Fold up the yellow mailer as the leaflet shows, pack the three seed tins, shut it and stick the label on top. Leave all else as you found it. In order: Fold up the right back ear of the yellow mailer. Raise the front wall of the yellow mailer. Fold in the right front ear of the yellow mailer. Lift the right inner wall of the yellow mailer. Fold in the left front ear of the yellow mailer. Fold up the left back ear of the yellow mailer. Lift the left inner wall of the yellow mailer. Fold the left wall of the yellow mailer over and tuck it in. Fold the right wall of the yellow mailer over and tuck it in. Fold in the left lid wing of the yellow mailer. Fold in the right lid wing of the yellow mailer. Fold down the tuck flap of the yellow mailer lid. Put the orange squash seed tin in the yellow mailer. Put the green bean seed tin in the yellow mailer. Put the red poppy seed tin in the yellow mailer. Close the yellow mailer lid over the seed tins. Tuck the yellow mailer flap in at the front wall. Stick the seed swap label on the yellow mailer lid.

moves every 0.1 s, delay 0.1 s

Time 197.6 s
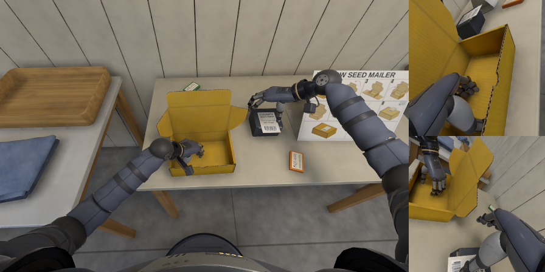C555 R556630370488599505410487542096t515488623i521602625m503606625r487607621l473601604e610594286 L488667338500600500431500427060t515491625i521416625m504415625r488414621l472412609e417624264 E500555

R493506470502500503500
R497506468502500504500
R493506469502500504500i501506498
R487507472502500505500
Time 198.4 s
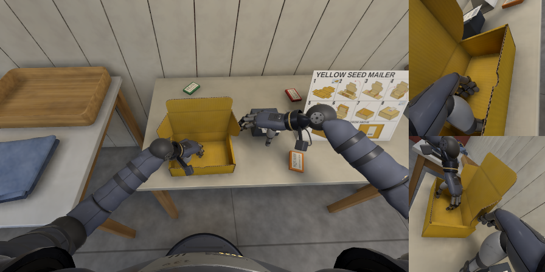C555 R545635348479597511413476542096t515488623i519605624m503606625r487607621l473601604e618599268 L488667339500600500431500428060t515491625i521417625m504415625r488414621l472412609e416624264 E500555

R483500502501499503500i503504499
hold
R499501502
R501500502i501502499
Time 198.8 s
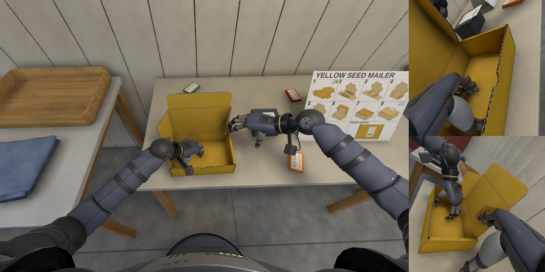C555 R536635347472595513414470541096t515488623i522607624m503606625r487607621l473601604e616601269 L488668339500600500431500428060t515491625i521416625m504415625r488414621l472412609e417624264 E500555

R510498505500500499500
R522496507499500497500
R530491500498500496500i500504499
R531486492497500496500i499504498
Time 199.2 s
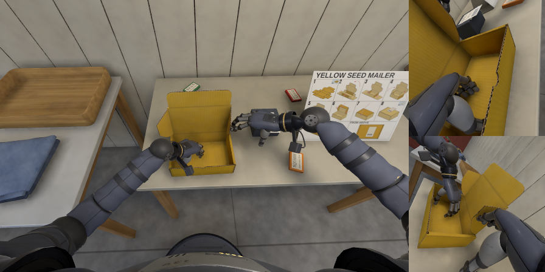C555 R541634348474596512413471541096t515488623i523605625m503606625r487607621l473601604e618599268 L488668339500600500431500428060t515491625i521416625m504415625r488414621l472412609e417624264 E500555

R520490492498500497500
R507497497i499499500
Ri499498501
R499501502
